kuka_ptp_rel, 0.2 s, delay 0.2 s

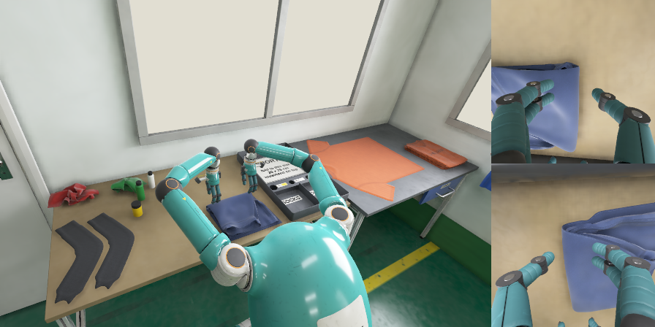R joints 125 52 -70 83 101 -100 -119, 563 -91 880, -5 1 -100, -100 -1 5, 57, tips 0 -37 145, 12 37 146, -12 37 147. L joints 139 55 -93 85 -67 88 57, 563 107 878, -4 0 -100, 100 0 -4, 57, tips 0 37 145, 12 -37 147, -12 -37 146. Torso joints 301. Base. Camera -339 478 1727, 71 -43 -55, -47 -88 8

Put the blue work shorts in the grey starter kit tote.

R: PTP_REL {A1 -0.33, A2 -1.53, A3 -1.76, A4 -2.82, A5 1.30, A6 0.33, A7 -1.45}
R: GRIP(57.5)
L: PTP_REL {A1 -1.60, A2 -1.34, A3 -0.25, A4 -1.71, A5 1.03, A6 0.51, A7 -0.87}
L: GRIP(57.9)
